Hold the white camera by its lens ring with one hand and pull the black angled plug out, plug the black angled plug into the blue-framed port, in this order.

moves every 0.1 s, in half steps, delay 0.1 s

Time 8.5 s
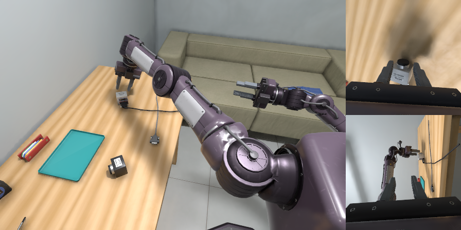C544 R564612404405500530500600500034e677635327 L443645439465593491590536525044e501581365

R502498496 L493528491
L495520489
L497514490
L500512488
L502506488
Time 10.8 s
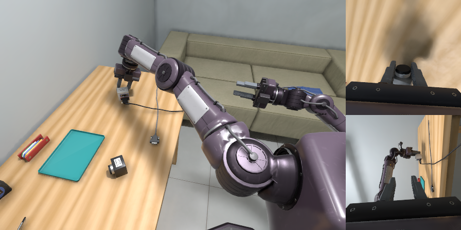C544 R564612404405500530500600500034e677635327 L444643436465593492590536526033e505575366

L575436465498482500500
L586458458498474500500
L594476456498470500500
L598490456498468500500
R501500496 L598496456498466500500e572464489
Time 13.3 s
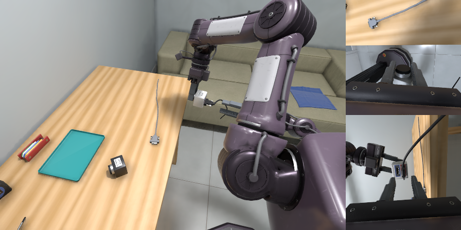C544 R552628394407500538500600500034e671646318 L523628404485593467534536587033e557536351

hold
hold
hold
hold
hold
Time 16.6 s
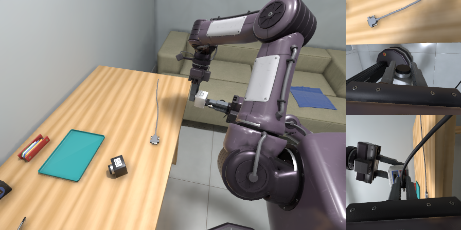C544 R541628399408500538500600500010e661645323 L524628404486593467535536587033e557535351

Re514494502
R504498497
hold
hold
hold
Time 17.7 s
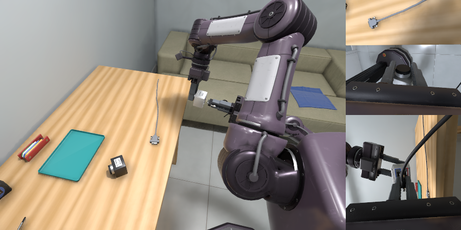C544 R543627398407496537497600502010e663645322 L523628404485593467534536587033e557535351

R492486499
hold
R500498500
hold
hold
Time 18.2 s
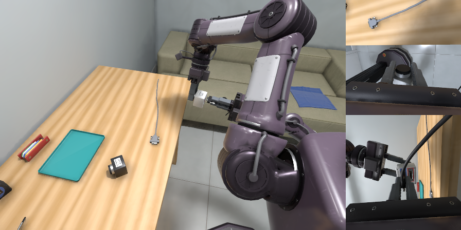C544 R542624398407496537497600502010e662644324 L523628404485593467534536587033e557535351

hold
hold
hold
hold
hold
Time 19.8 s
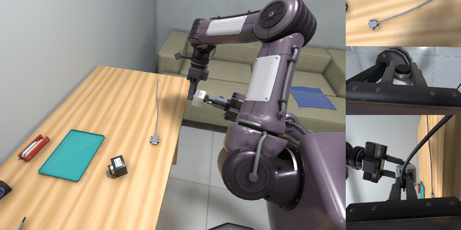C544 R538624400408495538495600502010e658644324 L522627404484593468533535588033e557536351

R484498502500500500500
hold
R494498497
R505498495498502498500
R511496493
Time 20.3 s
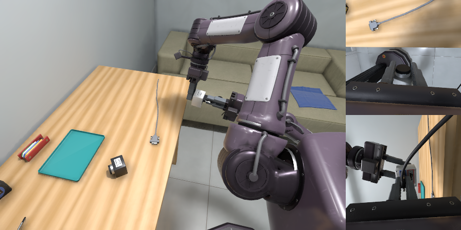C544 R538624400407495537495600502010e658644325 L522627404484593468533536587033e557536351

R515496492
R513496494
R509496495500500500500
hold
hold
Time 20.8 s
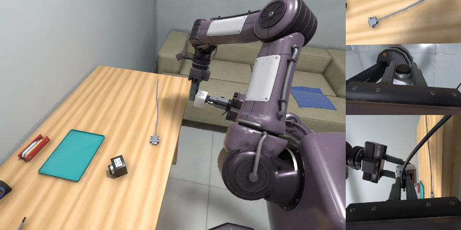C544 R540624399408497538497600501010e659644324 L524628404486593467534536587033e557535351

hold
hold
R502498498
R498498500502500500524
hold
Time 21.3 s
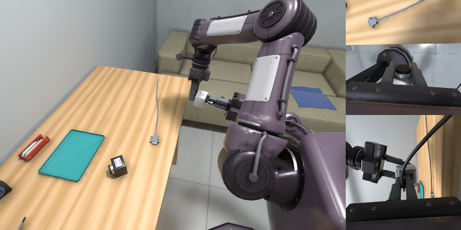C544 R540624399407497538497600501010e659644324 L523627404486593467534536587033e557535351

hold
hold
hold
hold
R504498497
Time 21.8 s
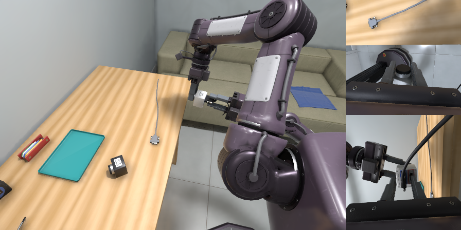C544 R539624399408496538497600502034e659644324 L523628404485593467534536587033e557535351

R522500489
R545500479e540504483
R564500472500500502500e556506473
R572500469 L498496500500502500500
R572500469 L475498507500510500500
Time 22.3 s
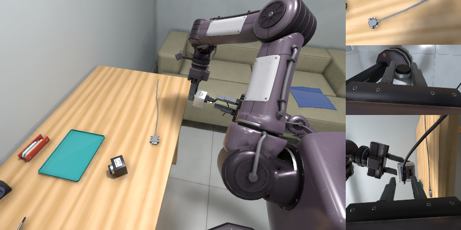C544 R548624396408496538496600501034e667645320 L523628404485593467534536587033e557535351

R564502470 L447498518500520498500
R551502476 L426500525498526498500
R538500483 L416500530498530498500
R521498491 L411500531500532500500
R507498495 L409498531500534500500
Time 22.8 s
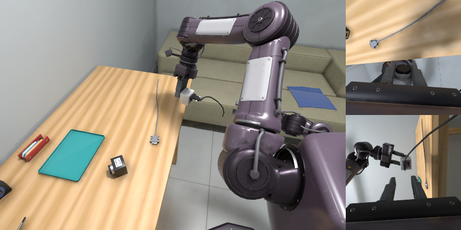C544 R564625389408496538496600501034e680646310 L508628410480593470550536579033e552541357

L410498529500534500500
L410498529500532500500
L411498531500532500500
L411498531500534498500e437530518
L411498531500534498500e428532515
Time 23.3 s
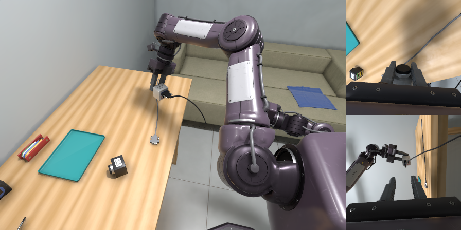C544 R565625389408496538496600501034e681646310 L482628419472593477572536559033e541551365

L411500531500532500500e424536513
L413510531500532500500
L418522530500530500500
L426540525500524500500
L439554522500518500500
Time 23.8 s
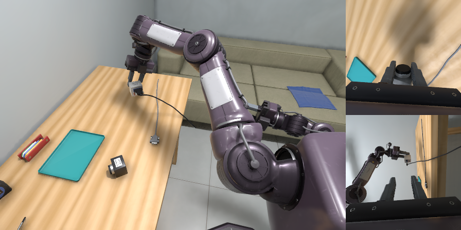C544 R565625389408496538496600501034e681646310 L457631428467593485587536533033e520561368

L456562517502510500500
L471560508502504500500
L485548504502502500500
L494534501
L498524500
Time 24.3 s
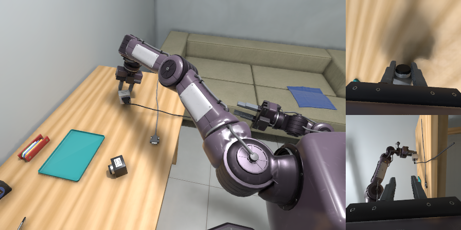C544 R565625389408496538496600501034e681646310 L445648433466593488590536524033e505577367

L499518496
L501508494
L502500496
hold
hold
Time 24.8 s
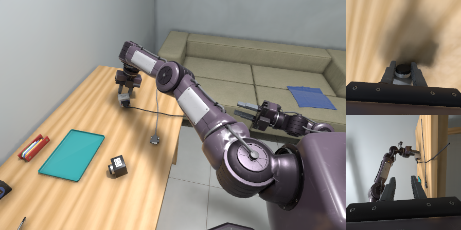C544 R565625389408496538496600501034e681646310 L444652434466593489590536525033e504581367

L503498494500500500519
hold
hold
hold
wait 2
L505494495
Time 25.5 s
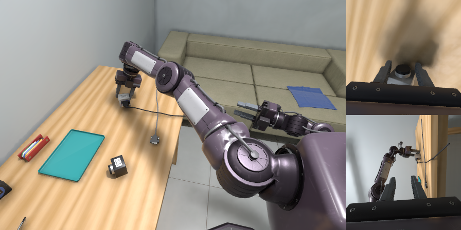C544 R565625389408496538496600501034e681646310 L444653434466593489590536525052e504581366

L512472498
L522448501
L529426496
L528416487
L525416475e534438498
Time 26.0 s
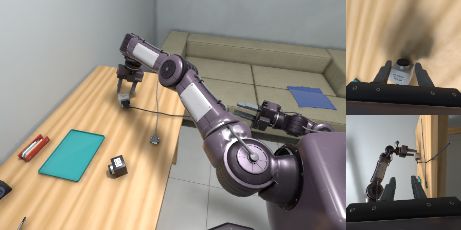C544 R565625389408496538496600501034e681646310 L447643434466593489590536525052e506574367

L519426464
L514438466
L509454473
L506476485
hold
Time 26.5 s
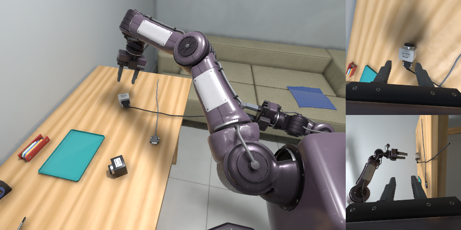C544 R565625389408496538496600501034e681646310 L451624428466593489590536525052e516560366

hold
hold
L501498494
hold
hold
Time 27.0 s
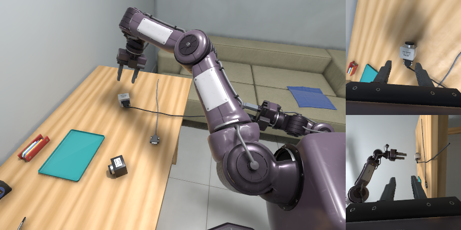C544 R565625389408496538496600501034e681646310 L451624427466593489590536525052e516559366

L502498496
hold
hold
hold
hold
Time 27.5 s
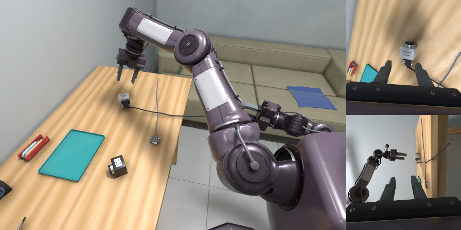C544 R565625389408496538496600501034e681646310 L451624427466593489590536525052e516559366

hold
hold
hold
hold
hold
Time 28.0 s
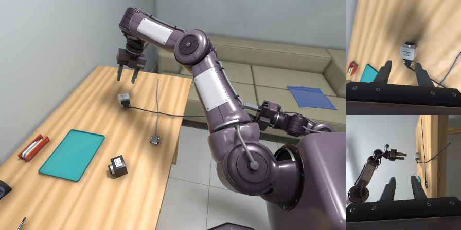C544 R565625389408496538496600501034e681646310 L451624427466593489590536525052e516559366

done
